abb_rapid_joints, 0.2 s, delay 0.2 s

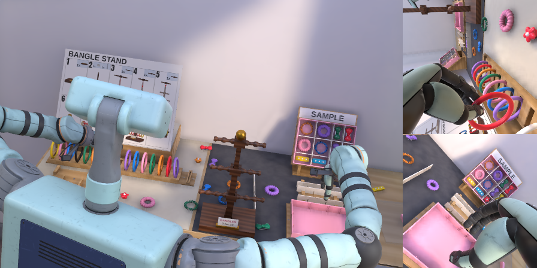R joints 75 74 -52 78 103 -68 25, 653 -358 935, 0 0 -100, 96 28 0, 38, tips 12 14 104, 18 65 106, 3 65 105. L joints 71 87 -80 102 -41 8 69, 604 317 857, 71 8 -70, -20 98 -9, 4, tips 13 -32 104, 18 -48 105, 4 -48 105. Torso joints 172. Base. Camera -542 -430 1801, 79 31 -53, 41 -91 9
T_ROB_R: MoveAbsJ [74.7,73.7,-51.9,78.4,103.4,-68.4,24.5], vmax, fine, tool0;
T_ROB_R: g_MoveTo 38.2;
T_ROB_R: Set_thumb [12.2,14.0,104.4];
T_ROB_R: Set_index [18.1,64.8,105.7];
T_ROB_R: Set_middle [3.3,64.8,105.1];
T_ROB_L: MoveAbsJ [71.3,87.1,-79.8,101.5,-40.9,8.0,69.5], vmax, fine, tool0;
T_ROB_L: g_MoveTo 3.7;
T_ROB_L: Set_thumb [12.6,-31.7,104.4];
T_ROB_L: Set_index [18.1,-48.0,105.0];
T_ROB_L: Set_middle [3.8,-48.1,105.5];
Set_torso [172.0];
Set_base [0.0,0.0,0.0];

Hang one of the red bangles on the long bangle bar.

T_ROB_R: g_MoveTo 38.3;
T_ROB_R: Set_thumb [12.3,13.7,104.4];
T_ROB_R: Set_index [18.0,64.9,105.7];
T_ROB_R: Set_middle [3.4,64.9,105.1];
T_ROB_L: MoveAbsJ [72.2,88.0,-80.8,102.9,-41.0,7.7,70.2], vmax, fine, tool0;
T_ROB_L: g_MoveTo 0.0;
T_ROB_L: Set_thumb [13.3,-39.1,102.3];
T_ROB_L: Set_index [17.8,-44.0,103.7];
T_ROB_L: Set_middle [3.0,-45.5,104.1];
Set_base [-0.1,-0.2,0.0];
